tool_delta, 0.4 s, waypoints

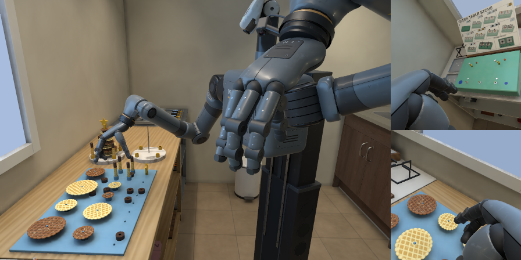R -310 401 917, 9 94 -32, -98 4 -17, 87, tips 17 -13 122, 29 106 124, 6 76 118, -16 80 121. L 83 120 325, 0 100 0, 73 0 69, 96, tips 17 13 122, 29 -106 123, 6 -107 125, -18 -107 121. Base. Camera 596, 0 30 95, 100 -1 0

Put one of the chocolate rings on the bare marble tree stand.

R500501499499500501484i500500500m500468457r503459450 L500500500 B500500500
